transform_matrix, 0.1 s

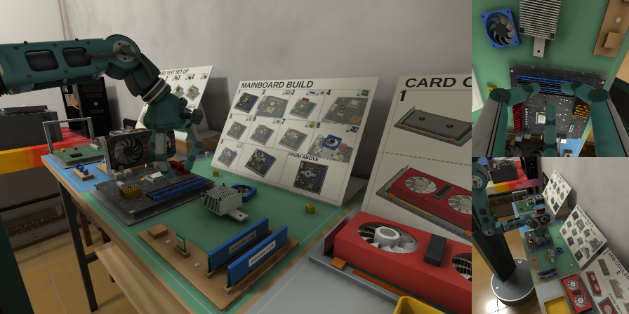R 297 198 881, 3 4 -100, -89 -45 -4, 42, tips 0 -29 152, 26 15 153, -25 15 153. Base. Camera 480 -314 1060, -8 95 -29, 100 8 -2
matrix: 0.449 -0.893 0.025 0.297 -0.893 -0.447 0.044 0.198 -0.028 -0.042 -0.999 0.881; gripper: 0.042; thumb: 0.000 -0.029 0.152; index: 0.026 0.015 0.153; middle: -0.025 0.015 0.153
base: 0.000 0.000 0.000

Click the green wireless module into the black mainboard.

matrix: 0.286 -0.958 0.022 0.316 -0.958 -0.286 0.023 0.146 -0.016 -0.027 -1.000 0.879; middle: -0.026 0.015 0.152
